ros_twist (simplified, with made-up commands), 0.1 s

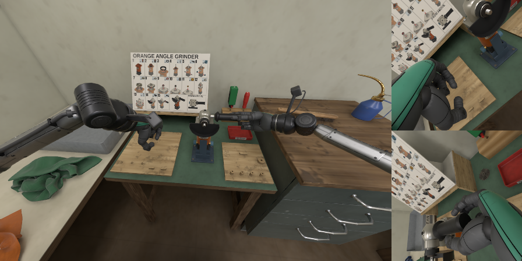R 586 -148 225, 8 100 -5, 87 -9 -49, 38, tips 15 20 124, 23 73 125, 6 73 125, -10 40 66, -21 39 60. L 462 136 203, 1 0 -100, -96 27 -1, 7, tips 18 -31 106, 18 -63 108, 6 -44 74, -10 -40 66, -21 -39 59. Base. Head 0 31. Camera 154 0 516, 77 0 -64, 0 -100 0

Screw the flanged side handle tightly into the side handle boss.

right_twist: {linear: {x: 0.000, y: 0.000, z: 0.000}, angular: {x: -0.13, y: -1.53, z: 0.06}}
right_gripper: {position: 0.038}
right_thumb: {thumb_x: 0.000, thumb_y: 0.000, thumb_z: 0.000}
right_index: {index_x: 0.000, index_y: 0.000, index_z: 0.000}
right_middle: {middle_x: 0.000, middle_y: 0.000, middle_z: 0.000}
right_ring: {ring_x: 0.000, ring_y: 0.000, ring_z: 0.000}
right_little: {little_x: 0.000, little_y: 0.000, little_z: 0.000}
left_twist: {linear: {x: 0.000, y: 0.000, z: 0.000}, angular: {x: 0.00, y: 0.00, z: 0.00}}
left_gripper: {position: 0.008}
left_thumb: {thumb_x: 0.000, thumb_y: 0.000, thumb_z: 0.000}
left_index: {index_x: 0.000, index_y: 0.000, index_z: 0.000}
left_middle: {middle_x: 0.000, middle_y: 0.000, middle_z: 0.000}
left_ring: {ring_x: 0.000, ring_y: 0.000, ring_z: 0.000}
left_little: {little_x: 0.000, little_y: 0.000, little_z: 0.000}
cmd_vel: {linear: {x: 0.000, y: 0.000}, angular: {z: 0.00}}
head: {pan: 0.00, tilt: 0.00}
